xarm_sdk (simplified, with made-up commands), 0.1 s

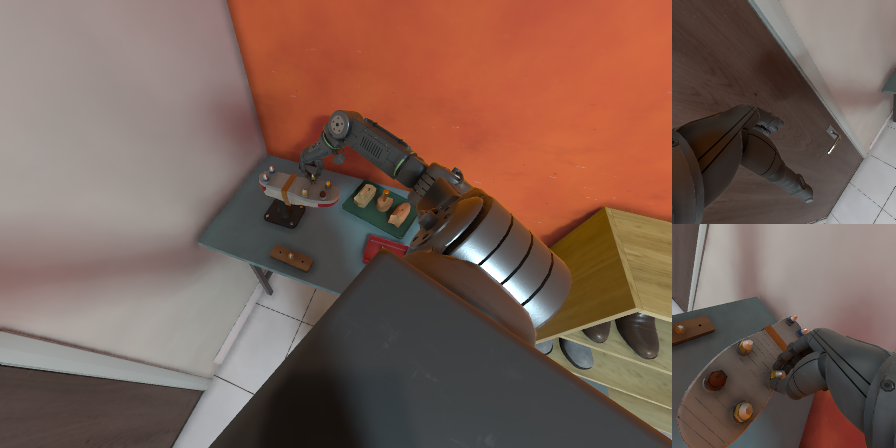R 532 -451 971, 2 -1 -100, 84 54 1, 9, tips 13 27 104, 20 47 105, 5 50 105, -8 36 47, -18 35 43. L 367 434 1552, 0 0 -100, -100 0 0, 81, tips 13 10 103, 18 -89 104, 3 -89 105, -11 -90 102, -24 -88 86. Base. Head -50 54. Camera 100 -56 1522, 38 -44 -81, -76 -65 0
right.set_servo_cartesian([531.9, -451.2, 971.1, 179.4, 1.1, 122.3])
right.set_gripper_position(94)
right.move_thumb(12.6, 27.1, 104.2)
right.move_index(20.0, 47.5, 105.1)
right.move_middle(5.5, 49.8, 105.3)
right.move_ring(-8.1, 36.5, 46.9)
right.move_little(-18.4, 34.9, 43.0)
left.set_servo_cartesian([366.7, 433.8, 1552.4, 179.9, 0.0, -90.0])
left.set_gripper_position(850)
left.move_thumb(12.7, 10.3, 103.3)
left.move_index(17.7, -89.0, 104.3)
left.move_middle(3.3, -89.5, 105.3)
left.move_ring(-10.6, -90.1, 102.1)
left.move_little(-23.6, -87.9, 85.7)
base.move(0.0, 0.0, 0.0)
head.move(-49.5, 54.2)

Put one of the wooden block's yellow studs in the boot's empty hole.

right.set_servo_cartesian([531.5, -451.5, 963.8, 179.5, 1.2, 122.3])
right.set_gripper_position(0)
right.move_thumb(12.9, 38.6, 100.8)
right.move_index(18.9, 42.6, 103.6)
right.move_middle(5.2, 42.8, 102.2)
right.move_ring(-8.2, 35.7, 47.5)
right.move_little(-18.2, 35.0, 43.0)
left.set_servo_cartesian([366.7, 433.9, 1552.4, 179.9, 0.0, -90.0])
